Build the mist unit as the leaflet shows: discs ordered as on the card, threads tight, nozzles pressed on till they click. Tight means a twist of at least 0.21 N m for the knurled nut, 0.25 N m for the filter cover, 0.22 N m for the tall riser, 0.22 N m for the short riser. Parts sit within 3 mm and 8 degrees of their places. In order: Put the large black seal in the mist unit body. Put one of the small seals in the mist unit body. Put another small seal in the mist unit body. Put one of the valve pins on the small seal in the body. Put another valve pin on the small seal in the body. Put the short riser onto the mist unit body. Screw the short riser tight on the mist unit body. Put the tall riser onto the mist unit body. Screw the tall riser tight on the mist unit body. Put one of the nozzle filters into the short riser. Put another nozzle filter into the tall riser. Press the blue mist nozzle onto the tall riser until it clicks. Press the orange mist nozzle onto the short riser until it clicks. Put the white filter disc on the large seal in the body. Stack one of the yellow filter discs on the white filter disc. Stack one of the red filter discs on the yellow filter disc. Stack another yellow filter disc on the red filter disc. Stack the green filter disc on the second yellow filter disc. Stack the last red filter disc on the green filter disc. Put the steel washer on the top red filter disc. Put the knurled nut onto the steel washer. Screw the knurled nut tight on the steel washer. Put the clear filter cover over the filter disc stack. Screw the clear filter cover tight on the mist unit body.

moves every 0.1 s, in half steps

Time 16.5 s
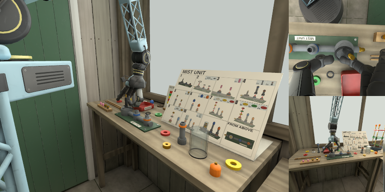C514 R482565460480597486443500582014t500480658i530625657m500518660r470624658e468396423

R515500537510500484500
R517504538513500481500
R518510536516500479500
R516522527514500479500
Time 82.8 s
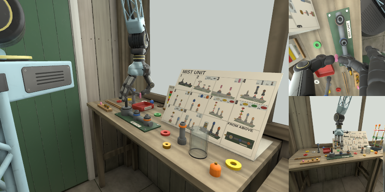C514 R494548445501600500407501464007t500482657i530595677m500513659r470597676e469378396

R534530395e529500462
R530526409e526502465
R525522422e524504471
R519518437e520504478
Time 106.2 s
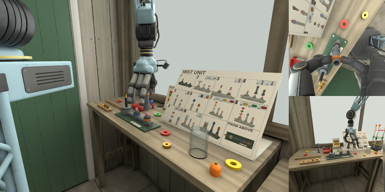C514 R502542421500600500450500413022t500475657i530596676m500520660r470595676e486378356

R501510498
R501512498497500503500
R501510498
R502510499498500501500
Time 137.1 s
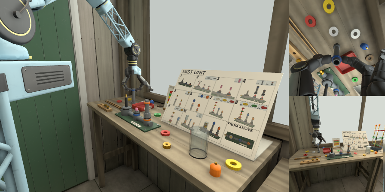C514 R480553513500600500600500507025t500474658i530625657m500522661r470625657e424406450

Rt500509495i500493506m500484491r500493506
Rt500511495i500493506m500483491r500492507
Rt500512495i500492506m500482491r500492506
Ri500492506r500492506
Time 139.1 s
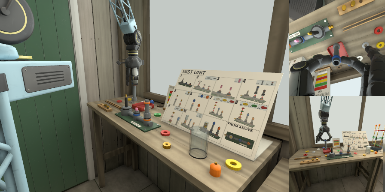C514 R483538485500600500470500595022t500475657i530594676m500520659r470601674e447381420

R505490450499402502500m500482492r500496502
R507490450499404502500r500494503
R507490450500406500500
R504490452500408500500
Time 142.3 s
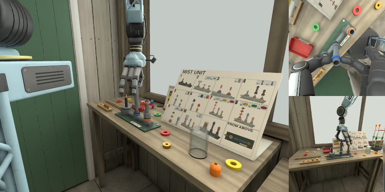C514 R489536438498600497467497406022t500475657i530594676m500520660r470595676e483377368

R500510500
R498510499
R498510499
R500510500
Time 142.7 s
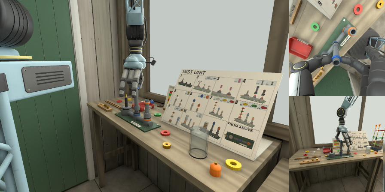C514 R488539438498600497467497406022t500475657i530594676m500520660r470595676e484379369

R500510500
R500510500
R500498500
hold
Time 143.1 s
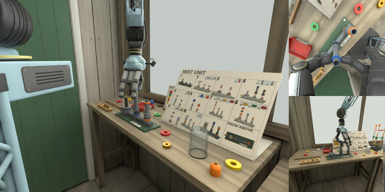C514 R488539438498600497467497406021t500475657i530594676m500520660r470595676e485379370

Rm500481490r500499500
hold
hold
hold
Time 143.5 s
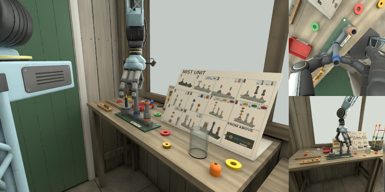C514 R488539438498600497467497406021t500475657i530594676m500520660r470594676e485379370

R501500498
R502504499
R502506499500498500500
R502508501
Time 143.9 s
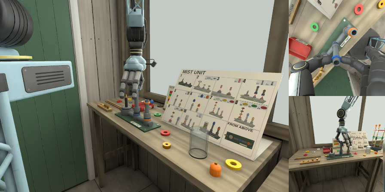C514 R489540438498600497468497405021t500475657i530594676m500520660r470594676e485380370

R500508500
hold
R500498500
hold
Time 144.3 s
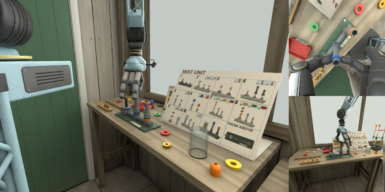C514 R489541438498600497468497405021t500475657i530594676m500520660r470594676e485380371

R500500500
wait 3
R500500500500542500500
R498500499500586500500
R498500499500604500500
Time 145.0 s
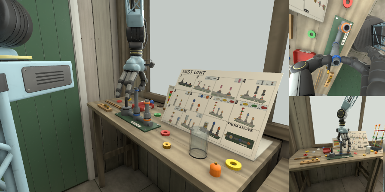C514 R488541438497600499432497426021t500475657i530594676m500520660r470594676e482378373

R500502500500604500500
R499500502498606499500
R499500502498608499500
R499502502498608499500
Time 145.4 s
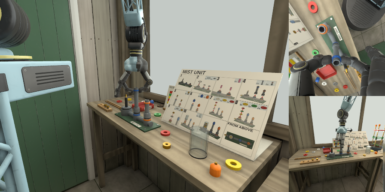C514 R488541439497600501400497499021t500475657i530594676m500520660r470594676e473374380

R500502500500608500500
R500500500500610500500
R500500500498610499500
R502502501498608499500
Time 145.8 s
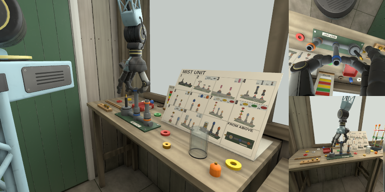C514 R488541439499600503432497573021t500475657i530594676m500520660r470594676e464371387

R502502501498608499500
R502502499500610500500
R502502499500610500500
R502502499498608499500
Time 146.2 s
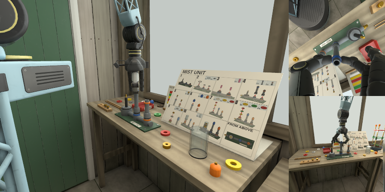C514 R489541439501600503508497600021t500475657i530594676m500520660r470594676e455370395

R502502499498608499500
R503502497498610499500
R503502497499610498500
R503502497499608498500
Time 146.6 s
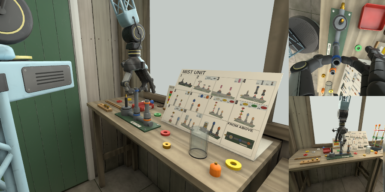C514 R489541439503600501580497561021t500475657i530594676m500520660r470594676e446370403

R503502497500608500500
R503502495500608500500
R503502495498608499500
R501502496498606499500
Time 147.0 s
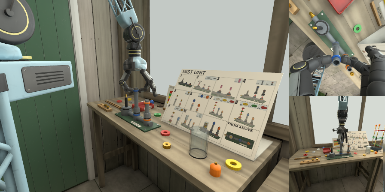C514 R489541439502600499598497483021t500475657i530594676m500519659r470594676e437372412

R501502496501580498500
R501502496501538498500
hold
hold
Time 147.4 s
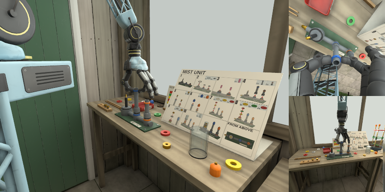C514 R489541439503600498590497456021t500475657i530594676m500519659r470594676e432374416

R500500500500500500500
hold
hold
hold
R501500496500496500500t500510496m500484491
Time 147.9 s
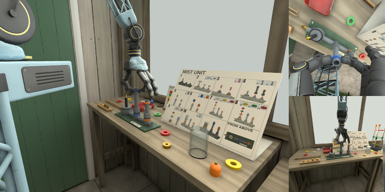C514 R489541439503600498590497456021t500475657i530594676m500519660r470594676e432374416

R501502496499496502500t500504499m500493497
R503502497499496502500t500499500m500499500
R503502497500488500500m500501500
R501502498500454500500
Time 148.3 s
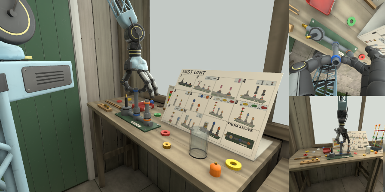C514 R489541439502600498592497461024t500472658i530594676m500520660r470594676e433373415

R498500499501416502500t500500499m500501500
R500500500501396504500t500499500i500502499m500503500r500502499
R500500500501392504500t500495500i500509496m500508500r500509496
R498498501501392504500t500494500i500516492m500508500r500516491
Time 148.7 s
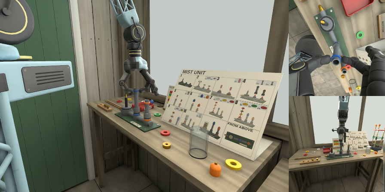C514 R489541439501600500596499530029t500471657i530597675m500524660r470597675e442371408

R498498501499392504500t500496500i500521488m500505500r500517490
R498498499499390504500t500499500i500519487r500516489
R499500502499390502500t500502501i500514490r500513491
R500500500501392502500i500508493r500510493
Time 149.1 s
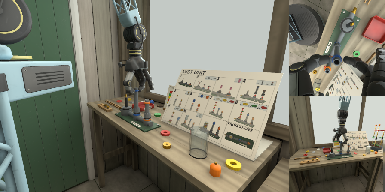C514 R489541439500600499542500591038t500468657i530620661m500529660r470617663e450370401

R498500499501392502500i500505496r500507495
R498500499500392500500t500501500r500504497
R498500501500392500500
R498500501501392502500r500501499
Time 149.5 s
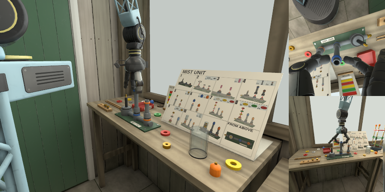C514 R488541439501600499461501592036t500469658i530625657m500529660r470624658e457370394

R501500498501392502500
R501500498502390501500
R500500500500390500500
R500498500500392500500
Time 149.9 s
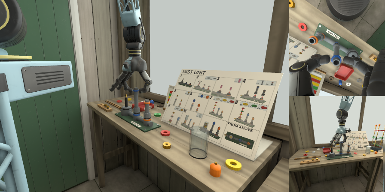C514 R488541439500600500405501533036t500469658i530625657m500529660r470623658e466372387

R500500500502396501500r500502498
R499500498502396501500e533510469
R501500498500396500500
R500500500500396500500
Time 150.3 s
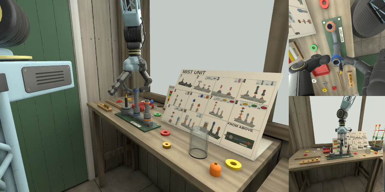C514 R488541439501600500411500454036t500469658i530625657m500529660r470623659e473374380

R500500500502398501500
R500500500502400501500
R500500500500420500500
R500500500500460500500
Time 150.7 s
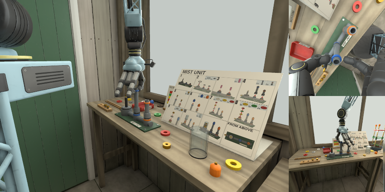C514 R489541438500600500463500407036t500469658i530625657m500529660r470623659e482377372

hold
hold
hold
Rt500503500m500497500r500502498
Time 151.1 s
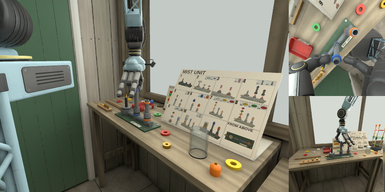C514 R489541439500600500467500406036t500469658i530625657m500529660r470623659e482378372

R500500500500502500500t500505500m500495500
hold
R500500500500504500500t500504500m500495500
Rt500503500m500495500
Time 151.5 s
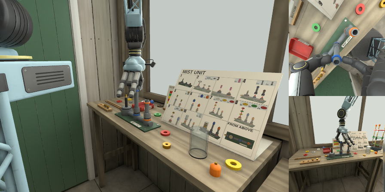C514 R489541439500600500466500406027t500473658i530625657m500524660r470622659e482378372

R500500500500502500500t500498500m500495500
R500500500500502500500t500500499m500497499
R500500500500510500500t500504497i500497503m500492496r500499500
R500500500500544500500t500508496i500493506m500487493r500496504
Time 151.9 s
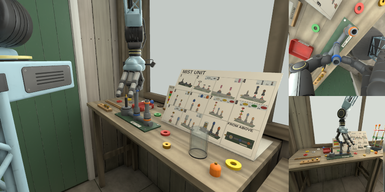C514 R489541439500600500462500408025t500473658i530624657m500522660r470621660e481377372

R500500500500580500500t500509496i500491508m500486493r500493506
R498500501498600499500t500510496i500492506m500485493r500493505
R499500502498604499500i500492506r500493505
R500500500500604500500i500493505r500493505
